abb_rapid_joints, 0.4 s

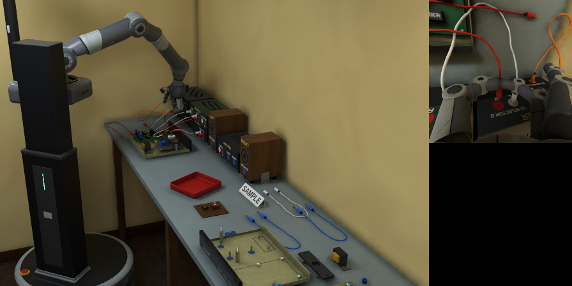R joints 42 65 19 75 -11 44 -92, 685 -265 914, 21 22 -95, 66 69 30, 0, tips 0 -13 158, 30 96 176, 0 8 160, -30 97 176. Torso joints 923. Base. Camera -2004 -1590 1860, 87 35 -36, 37 -93 0
MoveAbsJ [41.6,65.3,18.9,74.9,-11.0,44.4,-92.0], vmax, fine, tool0;
g_MoveTo 0.0;
Set_thumb [0.0,-12.5,157.8];
Set_index [30.3,96.4,175.6];
Set_middle [0.0,8.3,160.1];
Set_ring [-30.3,96.5,175.6];
Set_torso [922.6];
Set_base [0.0,0.0,0.0];

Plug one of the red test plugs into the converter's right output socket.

MoveAbsJ [41.9,65.9,19.2,73.5,-11.1,45.2,-92.7], vmax, fine, tool0;
Set_thumb [0.0,-10.0,156.8];
Set_index [30.3,107.1,169.6];
Set_middle [0.0,4.8,158.1];
Set_ring [-30.3,106.8,169.6];
